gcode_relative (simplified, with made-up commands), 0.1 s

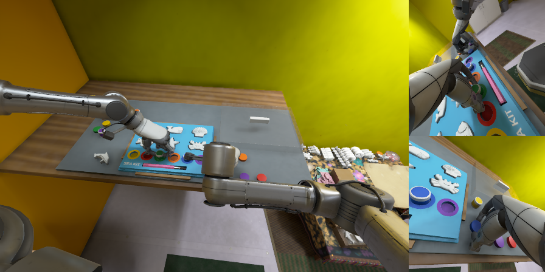R 503 58 15, 2 0 -100, 98 -18 2, 18, tips 16 26 122, 18 73 123, 7 47 80, -11 44 71. L 486 289 38, 0 0 -100, -18 98 0, 12, tips 16 -31 122, 18 -70 123, 7 -48 68, -11 -46 61. Base. Head 15 46. Camera 114 24 573, 68 18 -71, 26 -96 0

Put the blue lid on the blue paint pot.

T1 G91 G1 X0.0 Y0.0 Z0.0 A0.0 B0.0 C0.0 S13.6
T2 G91 G1 X0.0 Y0.0 Z0.0 A0.0 B0.0 C0.0 S0.0
